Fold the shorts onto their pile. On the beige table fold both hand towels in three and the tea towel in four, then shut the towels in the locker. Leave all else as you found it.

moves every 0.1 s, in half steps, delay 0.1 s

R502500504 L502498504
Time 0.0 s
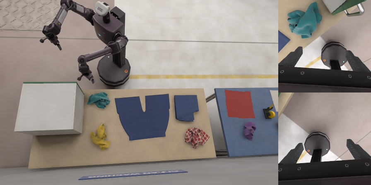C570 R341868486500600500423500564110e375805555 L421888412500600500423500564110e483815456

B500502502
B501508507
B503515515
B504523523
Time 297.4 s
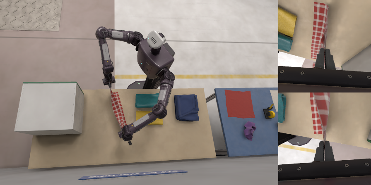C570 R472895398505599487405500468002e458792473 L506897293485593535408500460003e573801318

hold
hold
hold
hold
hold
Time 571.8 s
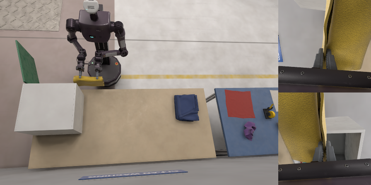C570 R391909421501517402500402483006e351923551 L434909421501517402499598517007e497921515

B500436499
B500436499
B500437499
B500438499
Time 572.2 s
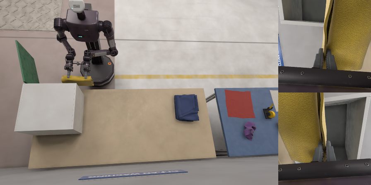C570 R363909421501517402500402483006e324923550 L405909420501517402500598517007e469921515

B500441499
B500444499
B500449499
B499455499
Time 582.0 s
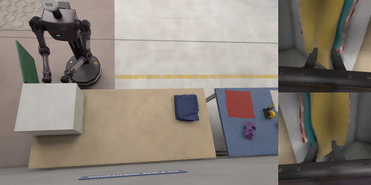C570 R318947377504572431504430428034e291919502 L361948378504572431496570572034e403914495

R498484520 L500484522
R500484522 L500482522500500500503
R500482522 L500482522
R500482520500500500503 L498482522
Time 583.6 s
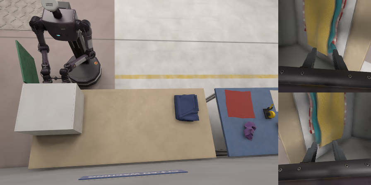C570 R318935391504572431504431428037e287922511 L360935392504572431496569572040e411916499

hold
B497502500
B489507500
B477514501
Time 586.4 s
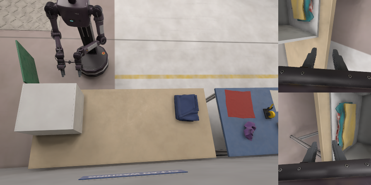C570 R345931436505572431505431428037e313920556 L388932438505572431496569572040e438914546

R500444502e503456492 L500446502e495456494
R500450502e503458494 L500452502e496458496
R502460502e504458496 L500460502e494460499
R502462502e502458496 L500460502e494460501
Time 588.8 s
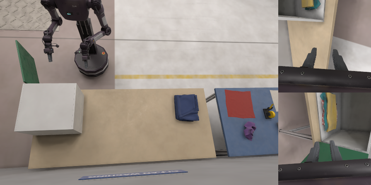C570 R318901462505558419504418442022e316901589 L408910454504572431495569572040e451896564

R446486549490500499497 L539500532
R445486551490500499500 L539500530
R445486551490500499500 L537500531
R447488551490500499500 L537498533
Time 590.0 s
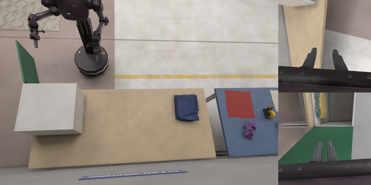C570 R281892495513538408505408462007e311893616 L434909477504572431496569572040e443899598

R448490549492492499500 L540500536e427494531
R469492531 L526500524e465496515
Le513498505
R500498502498500500500 L506500501e528500499
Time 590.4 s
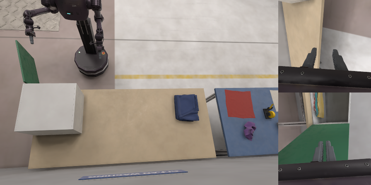C570 R272891503517534408505406467007e306889620 L440909483505572431496569572040e428898606

R482494518496498500503 L517500510e492498503
R457492538494494501493 L528498523e448496505
R444492549492492499500 L523498528e440494502
R442496550490492497500e466474521 L516498523e460496498
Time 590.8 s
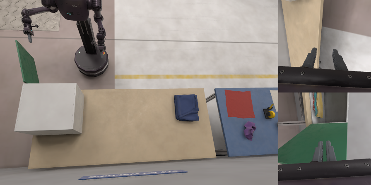C570 R266890508520531407506405470009e304888621 L445910486504572431495569572040e426898607

R446496543492490499500e456470522 L513498513e485498495
R447496537496490500500e444460521 Le502500498
R437498530498488500500e425448519 L506502501
R424500523498486500500e412446502
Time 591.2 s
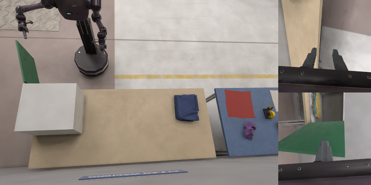C570 R253889517527526407507403475000e294881626 L446909488505572431496569572040e421897607

R415500512500486500500
R414498502500488500500
R425498491500488500500
R438498482500488502500e414430462
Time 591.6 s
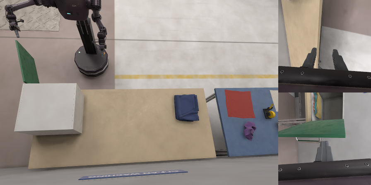C570 R234890518537525411509403477000e274869623 L446909488505572431496569572040e421897607

R455498472500488502500
R470498463500492502500
R483498451500494500500
R497498442500494500500
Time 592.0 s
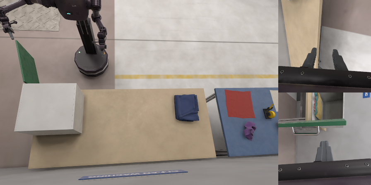C570 R225890510544525414512403478000e258857613 L446910488505572431496569572040e421897607

R508498431502494500500
R517496422500494500500
R528496411500494502500
R536498408500494502500
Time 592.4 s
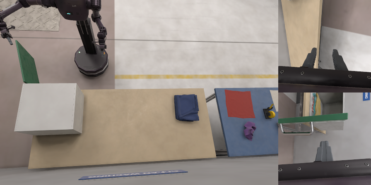C570 R227890494549525417513403478000e253855601 L446910488505572431496569572040e421897607

R527498441500496500500
R510498481
hold
R503496506
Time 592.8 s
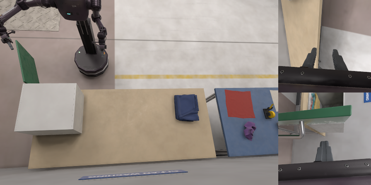C570 R231890483551526418513403478000e251855593 L446910488505572431496569572040e421897607

hold
hold
R506498499 L504500500
L506500499
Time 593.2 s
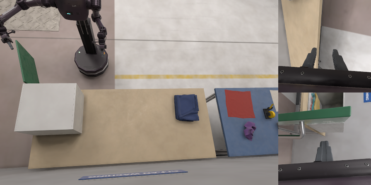C570 R231890483551526418513403478000e251855593 L446910488505572431496569572040e421897607

L504500502
R504498504
hold
hold
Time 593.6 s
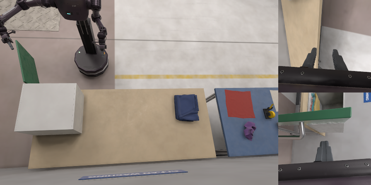C570 R231890483551526418513403478000e251855594 L447910488505572431496569572040e421897606

R513496505
R523496510
R530498515
R532498515
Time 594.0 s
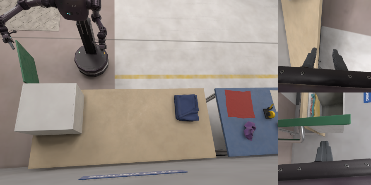C570 R234890484551526418513403478000e252857596 L447910487505572431496569572040e421897606

R534498515
R534498515
R536498515
R540496514
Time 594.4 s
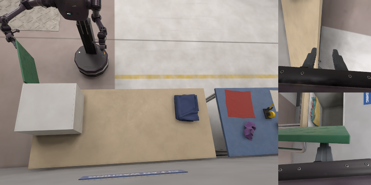C570 R241890487551526418513403478000e256862601 L447910488505572431496569572040e421897606

R542498516
R546498518
R552498517500502500500
R556496517
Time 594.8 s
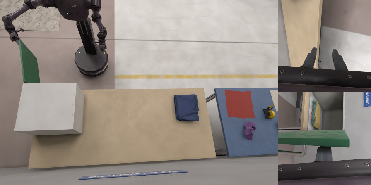C570 R250890490550526418513403478000e261866607 L447910488505572431496569572040e421897606

R564496518
R570498518
R572498515
R573498511
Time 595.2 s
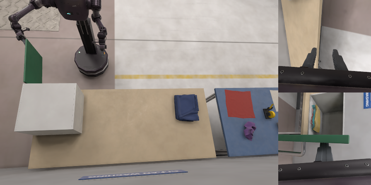C570 R264890494550526417513403478000e269872614 L447910488505572431496569572040e421897606

R575498509500502500500
R579498507
R581498504
R578498501e541522512
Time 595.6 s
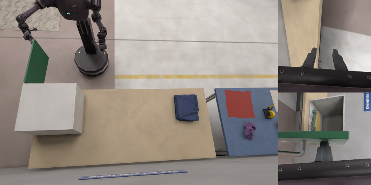C570 R280890495549526417513403477000e279876620 L447910488505572431496569572040e421897606

R578498499
R578498495498500500500
R577498491498502500500
R577498489
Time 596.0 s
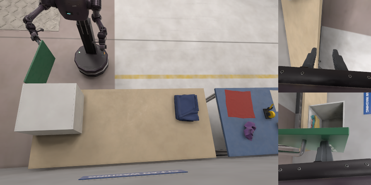C570 R297890494548526416513403478000e287881622 L447910488505572431496569572040e421897607

R575498487
R575498485
R575498481500500500500
R572498477500502500500
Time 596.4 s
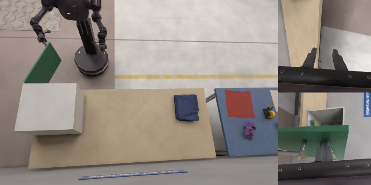C570 R314890490548526416513403478000e293884621 L447910488505572431496569572040e421897607

R572498475
R572498473
R569498469e531530465
R567498466500502500500
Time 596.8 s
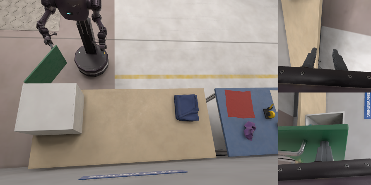C570 R329890484547526416513403478000e298889617 L447910488505572431496569572040e421897607

R567498462
R565500460
R560498458
R556498455
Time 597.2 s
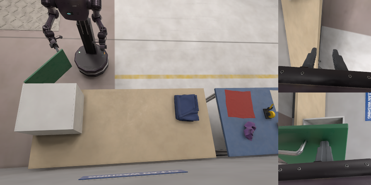C570 R344890475546526415512403477000e306895607 L447910488505572431495569572040e421897607

R552498453500502500500
R550498451
R548498453e537512448
R546498453
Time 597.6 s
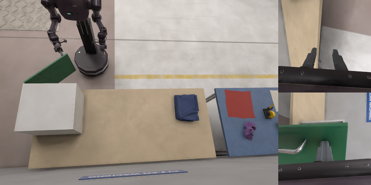C570 R355890464545526415512403477000e312900596 L447910488505572431495569572040e421897607

R542500452500502500500
R538498452
R534498453
R530498451
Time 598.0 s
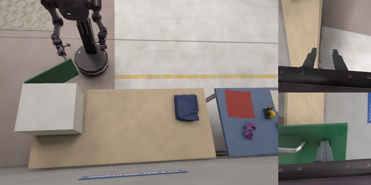C570 R365890453545526414512403477000e319901585 L447910488505572431495569572040e421897607

R528498451
R526498453500502500500e524496454
R524498456e524494456
R522498458e518492454
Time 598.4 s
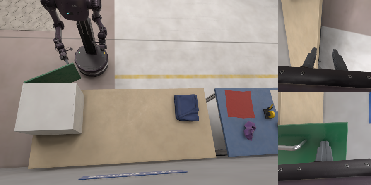C570 R371890442544526414512403477000e323901574 L447910488505572431495569572040e421897607

R520498456e514492455
R518498458
R514498458500502500500
R512498459
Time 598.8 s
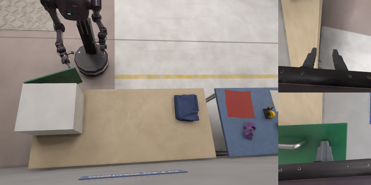C570 R376890432544526414512403477000e327899564 L447910488505572431495569572040e421897607

R510498461
R511498465
R509498465
R509498465
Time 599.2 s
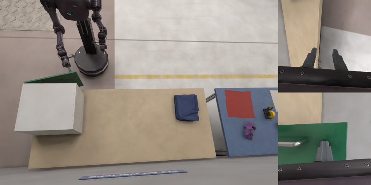C570 R379890423543526414512403477000e329896555 L447910488505572431495569572040e421897607

R507498465
R505498469498502500500e513484471
R503498472
R504496474
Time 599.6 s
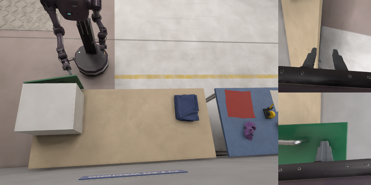C570 R380890415543526413512403477000e330893548 L447910487505572431495569572040e421897607

R502496476
R502498478
R502498480
R500498482
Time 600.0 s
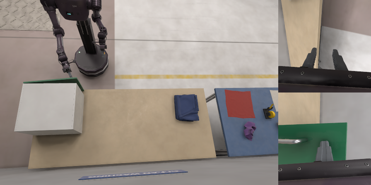C570 R381890409543526413512403477000e331889543 L447910488505572431495569572040e421897607

R500498484
R499498486
hold
R498498500
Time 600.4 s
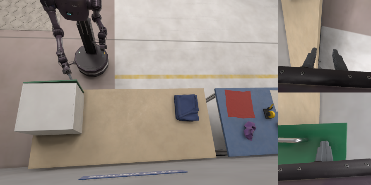C570 R382890405542526413512403477000e332887539 L447910488504572431495569572040e421897607

hold
hold
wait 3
R494498505
hold
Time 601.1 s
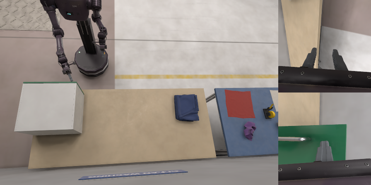C570 R382890405542526413512403477000e332887539 L447910488504572431495569572040e421897607

hold
hold
R489498529 L500498502500500500504
R477498554500498500510 L500498502500500500507
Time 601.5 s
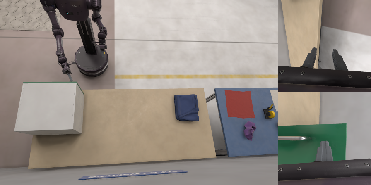C570 R381890405542526413512403477000e331887539 L447910488504572431495569572040e421897607

R472500565500496500507e487532549 L498498504
R472496563500494498511e488526547 L498498504500500500513
R472498563500494498500
R472500561500494500531 L500500502500500500513
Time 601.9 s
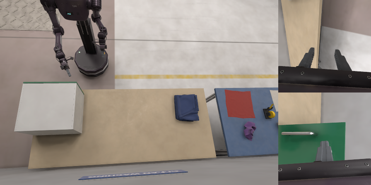C570 R375889419545525415512403477000e328894550 L447910488504572431495569572053e420897606

R471500559500490500500
R471498559500488500540 L500498502500500500512
R472498561500488500537e479512538
R470500561500488500540e481510538 L498498502500500500511
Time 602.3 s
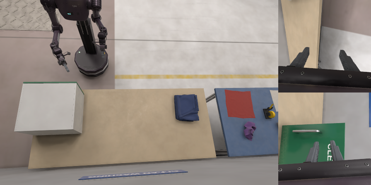C570 R369890432551526418514403478035e323898560 L447910488504572431495569572076e420897606

R470500561500488500528
R470498561500488500533 L500498502500500500512
R472498561500488500500 L500498502
R470500561500488500526 L500498502500500500511
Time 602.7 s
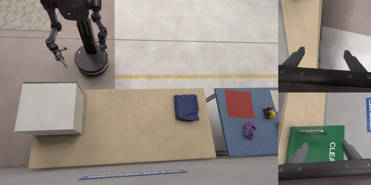C570 R362890445558526423516403479090e317900568 L447910488504572431495569572099e420897606

R469498559500488498500
R471498555500488498500e476502526
R483500536
R495500513
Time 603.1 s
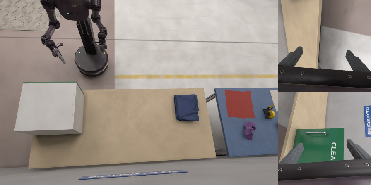C570 R356890457564525427517403481110e311901576 L447910488504572431495569572110e419897606

R500498502
hold
L500500502
hold
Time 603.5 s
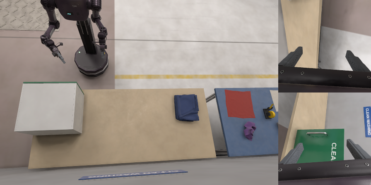C570 R356890457564526428517403481110e310901577 L447910487504572431495569572110e419897605

hold
hold
hold
hold
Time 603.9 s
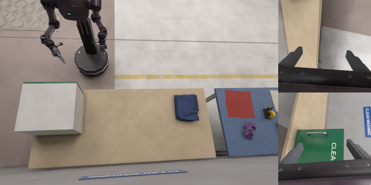C570 R356890457564525428517403481110e310901577 L447910488504572431495569572110e419897606

hold
hold
hold
hold
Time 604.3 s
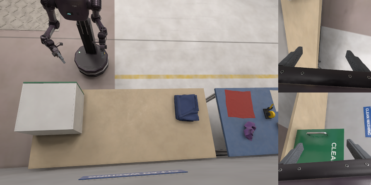C570 R356890457564525428517403481110e310901577 L447910488504572431495569572110e419897606

done
